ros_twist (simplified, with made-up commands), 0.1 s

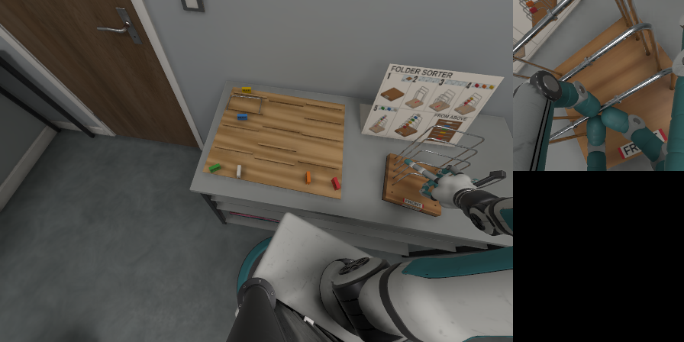R 518 -169 124, 68 11 -72, -71 -11 -69, 6, tips 0 -11 133, 103 -34 138, 7 7 133, -8 7 133, -103 -33 138. Base. Camera -6 216 765, 37 21 -90, 49 -87 0

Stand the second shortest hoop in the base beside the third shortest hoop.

twist: {linear: {x: 0.000, y: 0.000, z: 0.000}, angular: {x: 0.00, y: 0.00, z: 0.00}}
gripper: {position: 0.017}
thumb: {thumb_x: 0.000, thumb_y: -0.025, thumb_z: 0.000}
index: {index_x: 0.031, index_y: -0.010, index_z: -0.026}
middle: {middle_x: 0.007, middle_y: 0.016, middle_z: 0.001}
ring: {ring_x: -0.006, ring_y: 0.014, ring_z: 0.000}
little: {little_x: -0.030, little_y: -0.011, little_z: -0.026}
cmd_vel: {linear: {x: 0.000, y: 0.000}, angular: {z: 0.00}}
